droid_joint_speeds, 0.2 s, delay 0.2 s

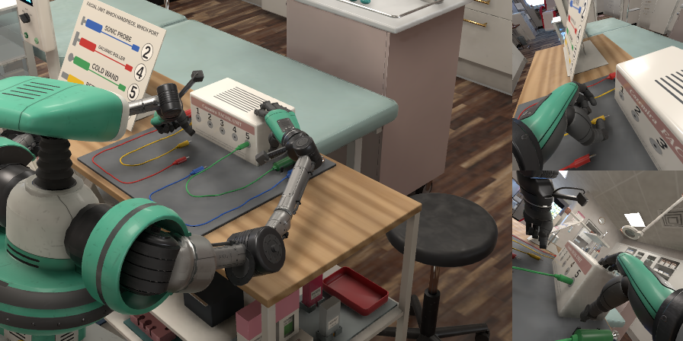R joints 70 9 -30 52 101 -45 -68, 740 23 97, 39 64 -66, 33 57 75, 96, tips 15 -12 123, 21 106 124, 4 106 125, -13 107 122, -28 104 102. L joints 87 38 -71 86 32 -96 125, 686 253 58, 46 -10 -88, -23 -97 0, 17, tips 18 -24 107, 17 -70 108, 6 -44 74, -10 -40 66, -21 -39 60. Torso joints 180. Base. Camera -636 -996 1037, 68 52 -52, 60 -80 -2

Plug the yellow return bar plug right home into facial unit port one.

[0.00, 0.00, 0.00, 0.00, 0.00, 0.00, 0.00, 0.08, 0.000, 0.000, 0.000, 0.000, 0.000, 0.000, 0.000, 0.000, 0.000, 0.000, 0.000, 0.000, 0.000, 0.000, 0.000, -0.07, 0.03, -0.01, 0.02, -0.04, 0.10, 0.01, 0.82, 0.000, 0.000, 0.000, 0.000, 0.000, 0.000, 0.000, 0.000, 0.000, 0.000, 0.000, 0.000, 0.000, 0.000, 0.000, 0.000, 0.000, 0.000, 0.00]
